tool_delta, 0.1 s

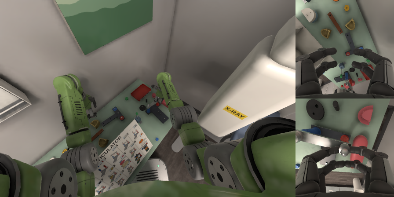R 105 755 498, 0 100 0, 54 0 84, 18, tips 19 -17 131, 18 17 130, -18 7 126, -18 -7 126. L -339 596 309, 0 100 0, -27 0 96, 37, tips 18 26 130, 18 -26 131, -18 -26 130, -18 26 130. Base. Head -7 56. Camera 1659, 0 83 56, 100 0 0

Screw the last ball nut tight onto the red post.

R503492501500500558485t500508496i500488494m500498499r500502499 L500500500500500500499t500499499i500501499m500501500r500500500 B500500500
